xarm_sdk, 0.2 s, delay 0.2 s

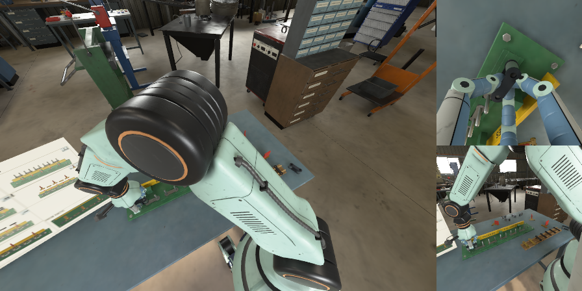R 352 369 46, 8 1 -100, 100 -1 8, 0, tips 0 -14 145, 5 2 146, -5 2 145. Base. Head -28 52. Camera 40 175 643, 54 -29 -79, -47 -88 0
arm.set_servo_cartesian([352.2, 368.6, 46.1, 175.5, -0.3, 89.5])
arm.set_gripper_position(2)
arm.move_thumb(0.0, -13.6, 144.9)
arm.move_index(4.9, 1.6, 145.6)
arm.move_middle(-5.4, 1.8, 145.3)
base.move(0.0, 0.0, 0.0)
head.move(-28.0, 52.0)

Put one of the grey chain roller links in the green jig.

arm.set_servo_cartesian([352.0, 368.3, 36.2, 175.5, -0.4, 89.5])
arm.set_gripper_position(32)
arm.move_thumb(0.0, -1.1, 138.5)
arm.move_index(-14.1, -8.0, 132.0)
arm.move_middle(13.0, -7.7, 132.2)
base.move(0.1, 0.0, 0.0)
